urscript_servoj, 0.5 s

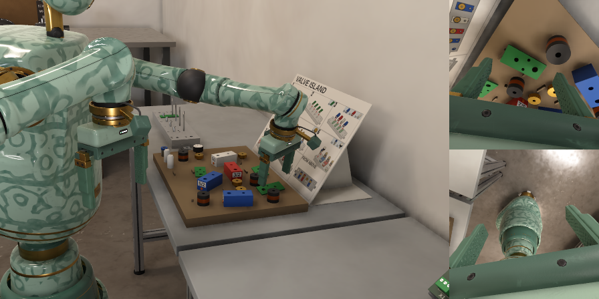R joints 139 86 -108 138 -117 128 -141, 311 -341 182, 0 0 -100, -50 -86 0, 110. L joints 90 -7 -71 33 109 -131 44, 607 60 54, -9 21 -97, -67 -74 -10, 86. Torso joints 289. Base. Camera 531 -1057 520, -5 94 -34, 100 6 3
servoj([2.4304, 1.4940, -1.8832, 2.4105, -2.0459, 2.2326, -2.4672]) # right
rq_move(0) # right
servoj([1.5707, -0.1289, -1.2420, 0.5768, 1.9110, -2.2922, 0.7646]) # left
rq_move(56) # left
set_torso([0.289])
set_base([0.000, 0.000, 0.0000])

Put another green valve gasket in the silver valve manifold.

servoj([2.4309, 1.4973, -1.8832, 2.4106, -2.0468, 2.2337, -2.4704]) # right
servoj([1.5187, -0.1569, -1.2443, 0.5203, 1.8161, -2.2564, 0.4149]) # left
set_base([0.000, 0.000, 0.0001])
